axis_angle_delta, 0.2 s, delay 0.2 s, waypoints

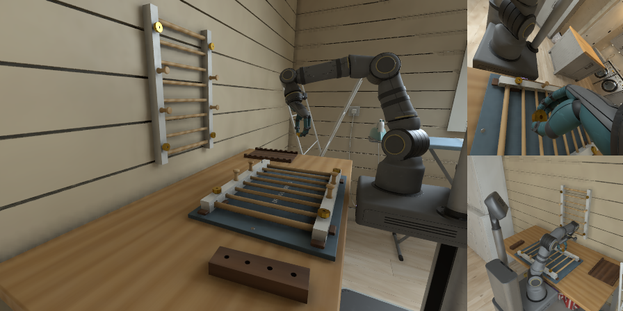R 392 47 183, 9 -9 -99, -73 67 -13, 20, tips 13 22 105, 21 54 105, 6 55 105. Base. Camera 207 930 309, 46 -85 -24, -88 -47 0

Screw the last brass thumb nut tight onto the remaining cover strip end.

position: 0.1 -0.1 0.3; rotation: 0.17 -0.07 -0.98 0.9; gripper: 0.5; thumb: 0.1 0.8 -0.2; index: -0.1 -0.4 -0.1; middle: 0.0 -0.5 -0.2
base: 0.0 0.0 0.0
